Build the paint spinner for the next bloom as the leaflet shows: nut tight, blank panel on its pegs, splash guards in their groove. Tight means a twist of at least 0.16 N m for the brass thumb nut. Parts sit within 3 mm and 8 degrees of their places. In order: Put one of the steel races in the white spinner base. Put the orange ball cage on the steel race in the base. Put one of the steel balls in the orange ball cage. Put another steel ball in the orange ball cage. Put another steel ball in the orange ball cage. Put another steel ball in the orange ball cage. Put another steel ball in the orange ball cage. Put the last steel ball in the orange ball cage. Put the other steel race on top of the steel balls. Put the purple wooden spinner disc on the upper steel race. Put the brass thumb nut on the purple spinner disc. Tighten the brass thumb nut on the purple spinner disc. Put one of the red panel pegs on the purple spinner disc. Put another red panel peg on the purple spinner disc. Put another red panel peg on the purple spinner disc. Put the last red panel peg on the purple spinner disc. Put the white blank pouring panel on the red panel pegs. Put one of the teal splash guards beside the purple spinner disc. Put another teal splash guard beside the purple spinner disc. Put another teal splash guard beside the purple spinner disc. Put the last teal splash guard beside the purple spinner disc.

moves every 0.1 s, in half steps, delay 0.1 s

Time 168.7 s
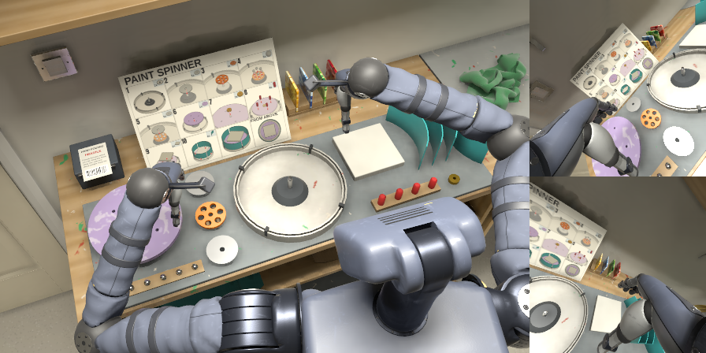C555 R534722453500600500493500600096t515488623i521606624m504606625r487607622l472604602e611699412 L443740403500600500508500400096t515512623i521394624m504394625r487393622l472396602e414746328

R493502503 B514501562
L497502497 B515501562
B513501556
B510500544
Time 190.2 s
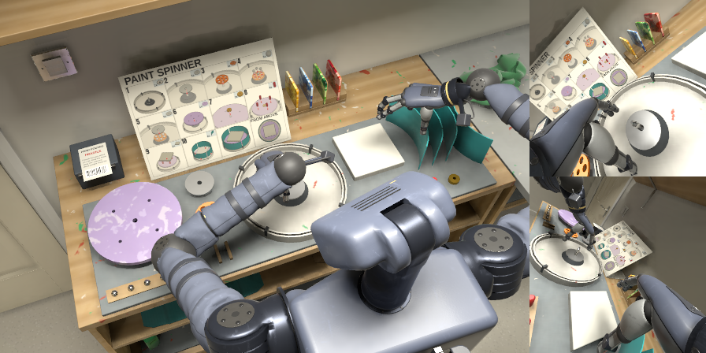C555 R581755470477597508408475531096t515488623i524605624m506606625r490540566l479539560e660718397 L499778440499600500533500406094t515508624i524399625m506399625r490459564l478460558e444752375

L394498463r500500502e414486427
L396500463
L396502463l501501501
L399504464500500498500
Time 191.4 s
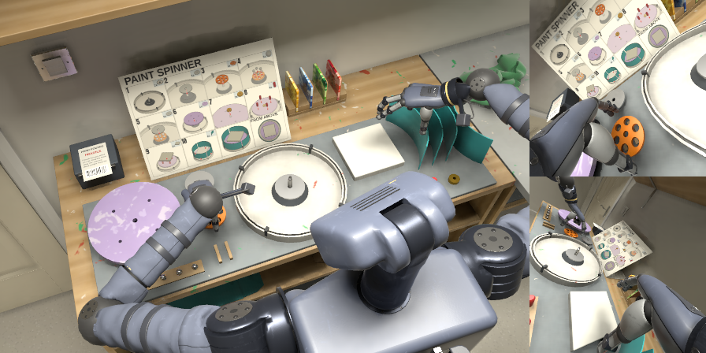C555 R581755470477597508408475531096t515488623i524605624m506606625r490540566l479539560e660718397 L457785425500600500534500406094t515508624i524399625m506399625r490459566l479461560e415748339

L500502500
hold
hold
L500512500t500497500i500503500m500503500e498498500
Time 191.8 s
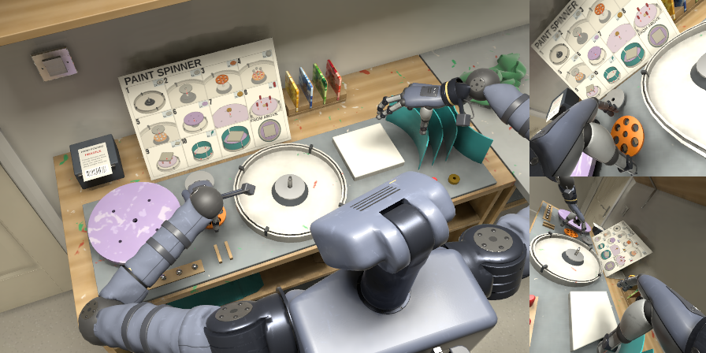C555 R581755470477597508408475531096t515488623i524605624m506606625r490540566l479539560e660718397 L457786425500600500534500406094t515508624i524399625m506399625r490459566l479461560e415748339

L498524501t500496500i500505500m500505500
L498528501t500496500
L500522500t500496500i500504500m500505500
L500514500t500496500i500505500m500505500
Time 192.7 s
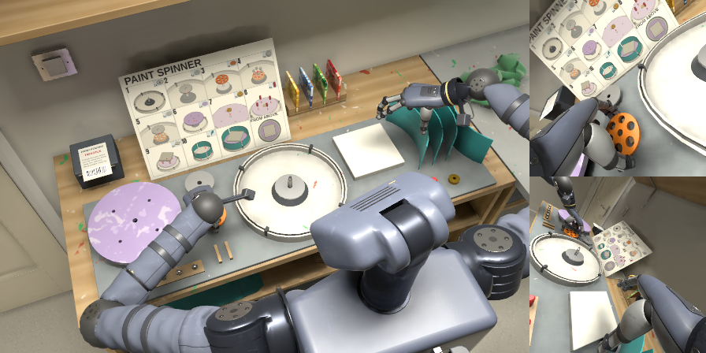C555 R581755470477597508408475531096t515488623i524605624m506606625r490540566l479539560e660718397 L457792425500600500534500406076t515500624i524409625m506410625r490459566l479461560e415749338

Lt500486501i500505501m500505500r500500497l500500497
Lt500480500i499509500m500508499l501500497
Lt500482500r500500497
Lm500509499r500500497l501499497
hold
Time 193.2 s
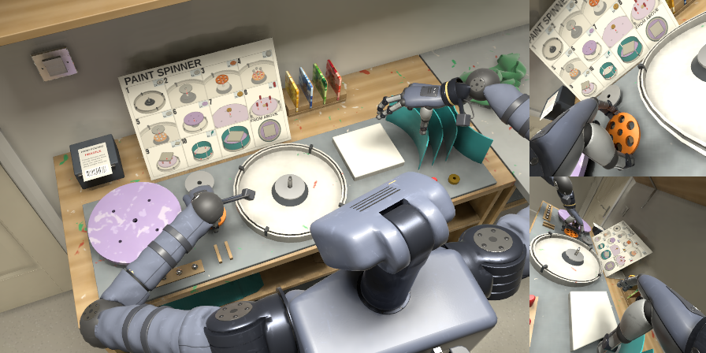C555 R581755470477597508408475531096t515488623i524605624m506606625r490540566l479539560e660718397 L457792425500600500534500406073t515497625i524409626m506410625r490459563l479461557e415749338

Lr500500497
L500498500r500500497l500500498
L500488500
L500474500r500499497l500500498
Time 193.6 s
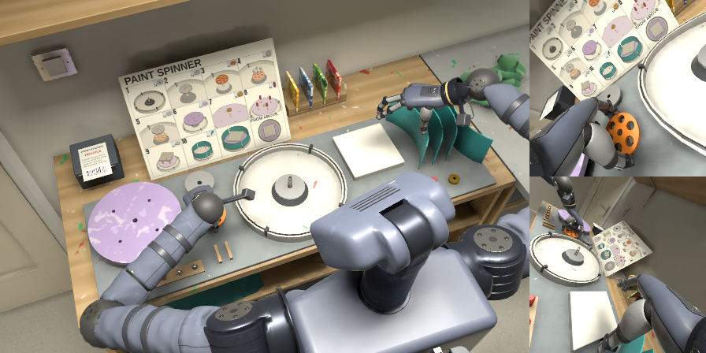C555 R581755470477597508408475531096t515488623i524605624m506606625r490540566l479539560e660718397 L457791425500600500534500406073t515497625i524409625m506410625r490460560l479460554e415749338

L500450498
L504430501
L517424506r500499498l500499499
L536432512
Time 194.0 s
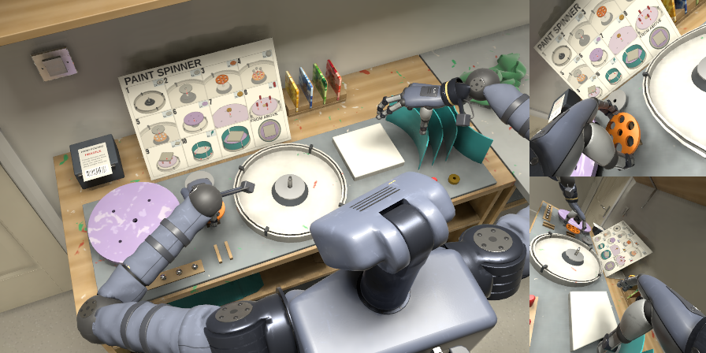C555 R581755470477597508408475531096t515488623i524605624m506606625r490540566l479539560e660718397 L457782425500600500534500406073t515497625i524409625m506410625r490459558l479460552e414746340

L564452523e529496570
L587474531
L599490535t501484500r499499499l500499499
L602498536
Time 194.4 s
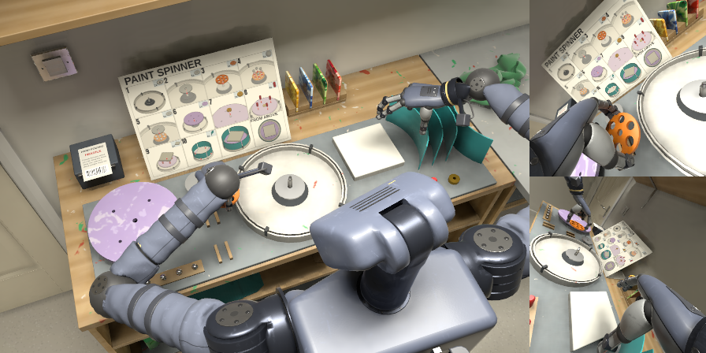C555 R580755470477597508408475531096t515488623i524605624m506606625r490540566l479539560e660718397 L469771430500600500534500406073t515497625i524409625m506410625r490458556l478459551e420745354

L603498534
L601498534e575504575
L595500532e573498566
L587500531
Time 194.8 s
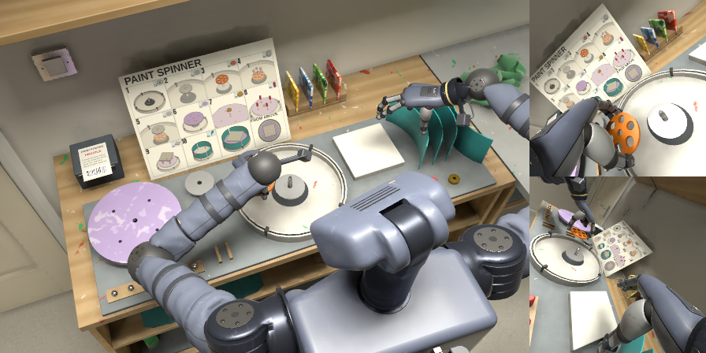C555 R581755470477597508408475531096t515488623i524605624m506606625r490540566l479539560e660718397 L494771438500600500534500406073t515498625i524410625m506410625r490457556l478458551e440748375

L573502523
L555504519
L534510512
L515512506
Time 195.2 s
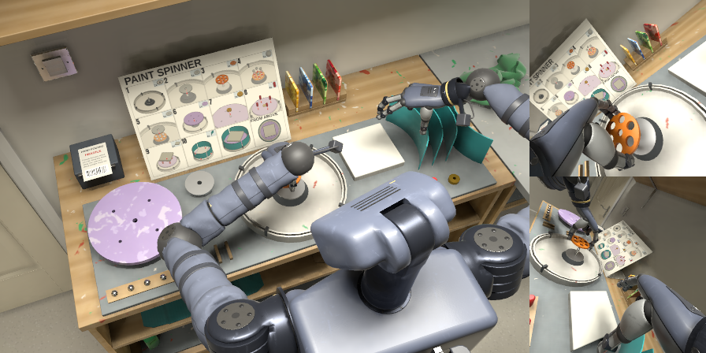C555 R581755470477597508408475531096t515488623i524605624m506606625r490540566l479539560e660718397 L508771443500600500534500406073t515498625i524410625m506410625r490457556l478458551e450748381

L504510501
L500506500
hold
hold
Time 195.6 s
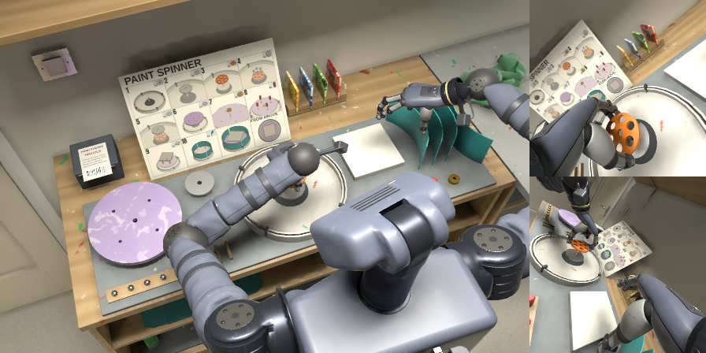C555 R581755470477597508408475531096t515488623i524605624m506606625r490540566l479539560e660718397 L509773444500600500534500406073t515498625i524410625m506410625r490457556l478458551e451749381

hold
L500500500500498502500
L500502500498498501500
L500506500
L500508500
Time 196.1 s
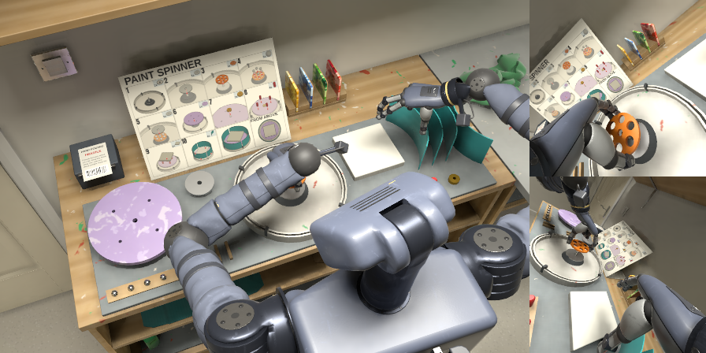C555 R581755470477597508408475531096t515488623i524605624m506606625r490540566l479539560e660718397 L509774444499600499535499406073t515498625i524410625m506410625r490457556l478458551e451749381

L498510500
L498510500
L500508500
L500506500
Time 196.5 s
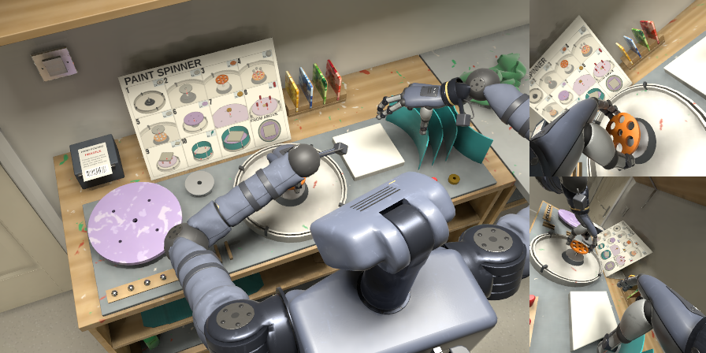C555 R581755470477597508408475531096t515488623i524605624m506606625r490540566l479539560e660718397 L509776444499600499535499406073t515498625i524410625m506410625r490457556l478458551e451750381

L500504498
hold
L500502500
L500500500
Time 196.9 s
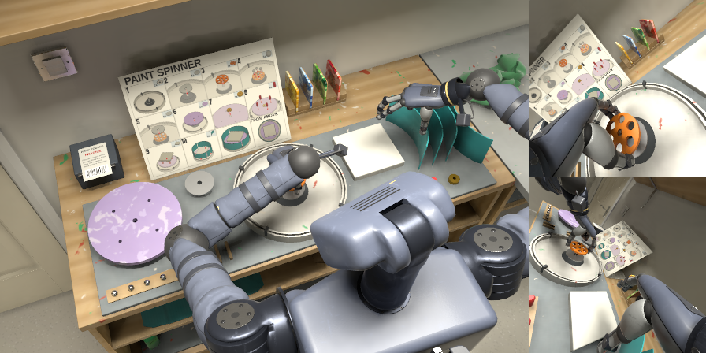C555 R581755470477597508408475531096t515488623i524605624m506606625r490540566l479539560e660718397 L509777444499600499535499406073t515498625i524410625m506410625r490457556l478458551e451750380

hold
hold
L500500500500500502500
L500502500
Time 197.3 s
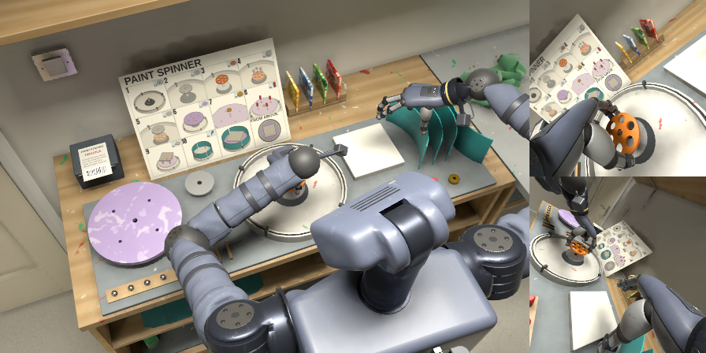C555 R581755470477597508408475531096t515488623i524605624m506606625r490540566l479539560e660718397 L509777444499600499535499406073t515498625i524410625m506410625r490457556l478458551e451750381

L500504500
L500504500
L500504500
L500506500
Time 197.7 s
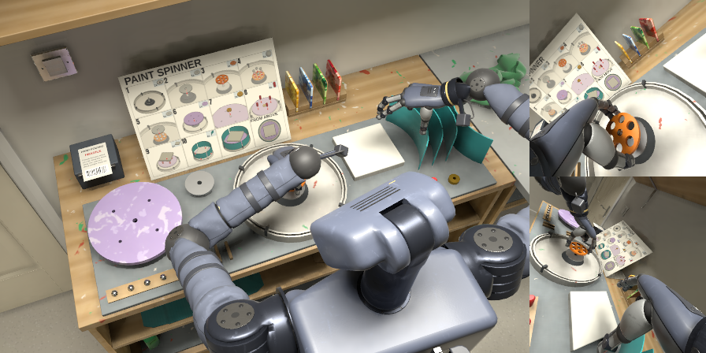C555 R581755470477597508408475531096t515488623i524605624m506606625r490540566l479539560e660718397 L509778444499600499535499406073t515498625i524410625m506410625r490457556l478458551e451751381

L500508500
L498508500
L500510500
L500510500
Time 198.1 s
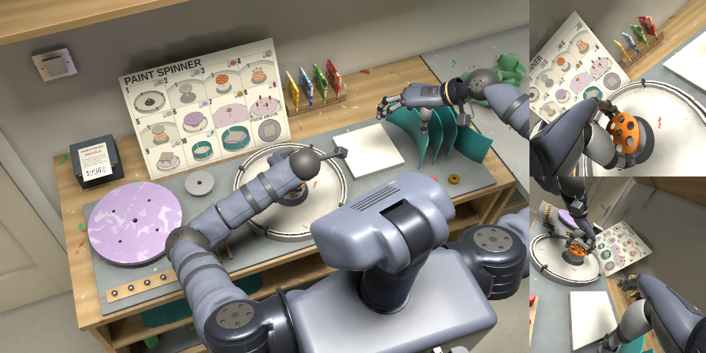C555 R581755470477597508408475531096t515488623i524605624m506606625r490540566l479539560e660718397 L509779444499600499535499406073t515498625i524410625m506410625r490457556l478458551e451751380

L500508500
L500508500
L500510500
L500510500
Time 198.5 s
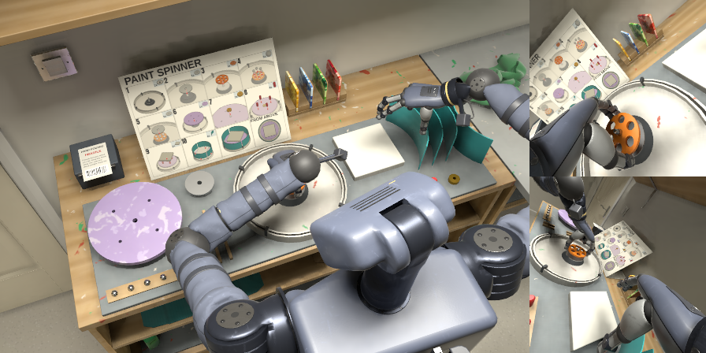C555 R581755470477597508408475531096t515488623i524605624m506606625r490540566l479539560e660718397 L509782444499600499535499406073t515498625i524410625m506410625r490457556l478458551e452752379

L500510498
L500510498e498498500
L500510500
L500508500
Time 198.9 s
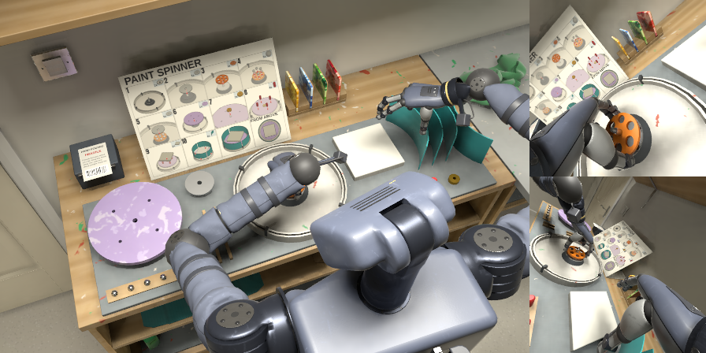C555 R581755470477597508408475531096t515488623i524605624m506606625r490540566l479539560e660718397 L509784444498600499535499406073t515498625i524410625m506410625r490457556l478458551e451753379

L500510498
L500510500
L500508500
L500504500
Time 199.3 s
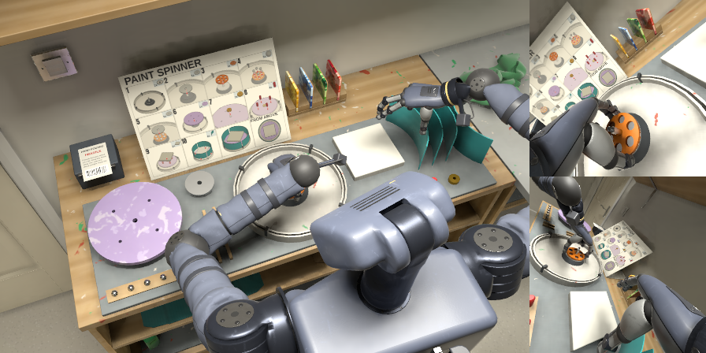C555 R581755470477597508408475531096t515488623i524605624m506606625r490540566l479539560e660718397 L509786444499600499535499406073t515498625i524410625m506410625r490457556l478458551e451753379

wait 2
Lt500492500i500504500m500504500
L500498500t499500500i500500501m500501500
Lt500501500i500498500m500498500
Lt500502500i500497500m500497500
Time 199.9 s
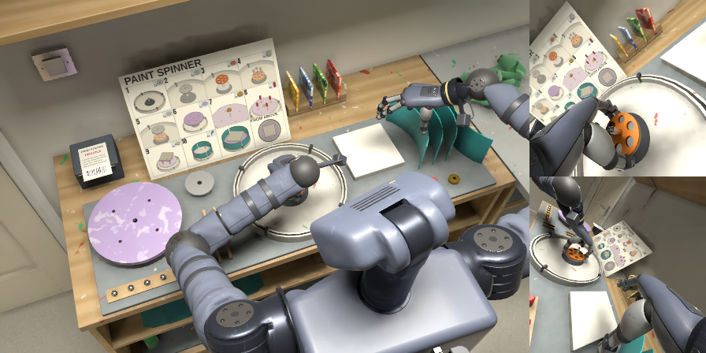C555 R581755470477597508408475531096t515488623i524605624m506606625r490540566l479539560e660718397 L509786444499600499535499406076t515499625i524408626m506409625r490457556l478458551e451754378

Lt500503501i500496500m500496500
Lt500505500i500494500m500494500r500501502l500501501
Lr500502506l501502505
L500498500r500501504l500501504
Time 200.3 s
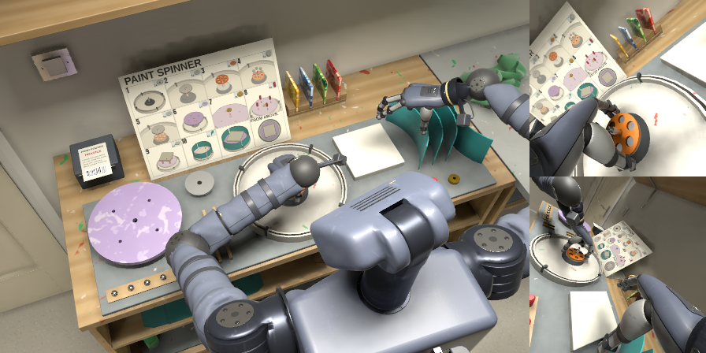C555 R581755470477597508408475531096t515488623i524605624m506606625r490540566l479539560e660718397 L509786444499600499535499406085t515503625i524403626m506404625r490458556l478459551e451754378

L500488500r501502504l501502504
L499474498r500501505l501501504
L495454495l501501504
L490444489r500499503l500499503
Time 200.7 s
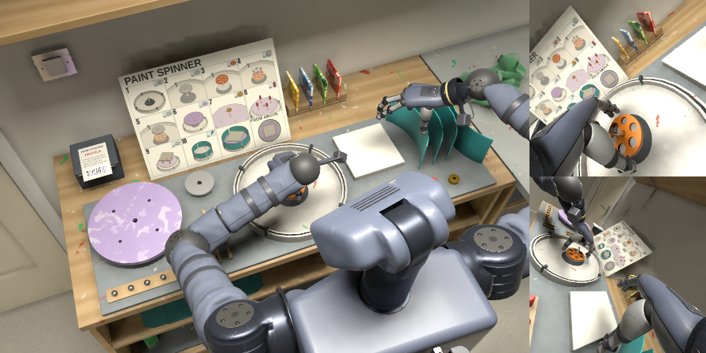C555 R581755470477597508408475531096t515488623i524605624m506606625r490540566l479539560e660718397 L509780444499600499535499406088t515505625i524401626m506402625r490460564l479461558e451752379

L483454484r500500502l500500502
L478470479500500502500
L480486481r500500501
L487494487
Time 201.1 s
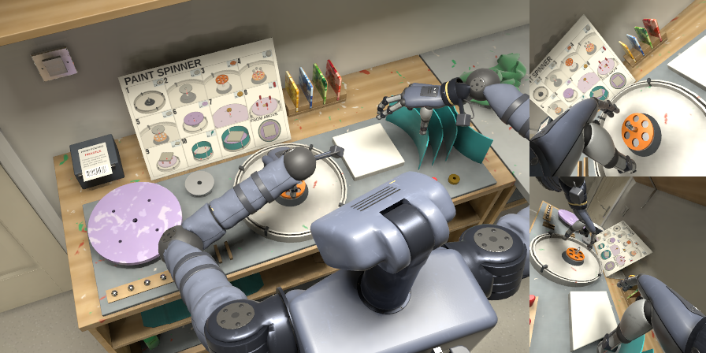C555 R581755470477597508408475531096t515488623i524605624m506606625r490540566l479539560e660718397 L505773440498600499535500406088t515505625i524401626m506402625r490460566l478461560e448750379

hold
L499502498
hold
L500500500
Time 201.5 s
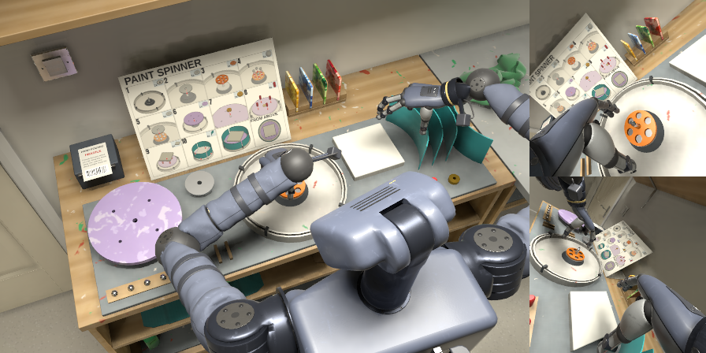C555 R581755470477597508408475531096t515488623i524605624m506606625r490540566l479539560e660718397 L504773439498600499535500406088t515505625i524401626m506402625r490460566l479461560e447750378

hold
Lt500501500i498499500m500508499
Lt500503499i495496499m499532490
Lt500506499i493494499m499546473
Lt500506498i493494498m500543459
Lt500505499i497497499m500522462
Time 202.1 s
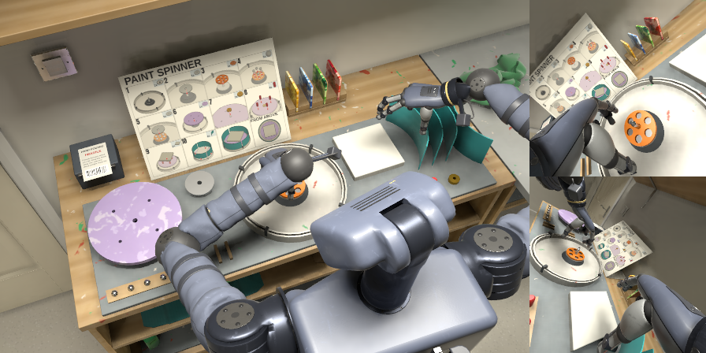C555 R581755470477597508408475531096t515488623i524605624m506606625r490540566l479539560e660718397 L504773439498600499535499406075t515509624i519396625m506441608r490460566l479461560e447750378

Li497499499m501509479
hold
Lm501502495
hold
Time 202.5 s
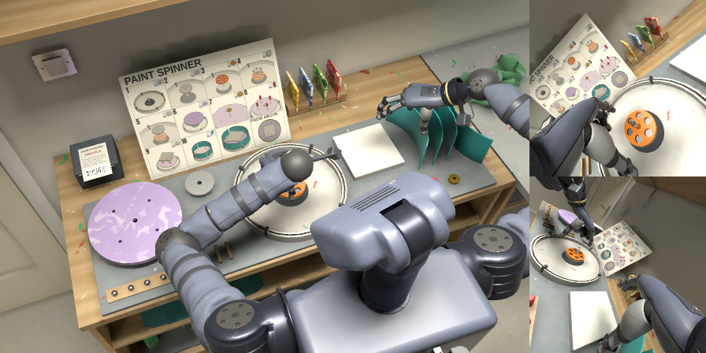C555 R581755470477597508408475531096t515488623i524605624m506606625r490540566l479539560e660718397 L504773439498600499535500406072t515513623i515395623m506456579r490460566l479461560e447750378

Lt500497501i500505502m500500496
L492502492t500489502i500517500
L479502483500502500500t500489501i500518497e473498483
L459506464500504498500t500488500i500513494e450500466
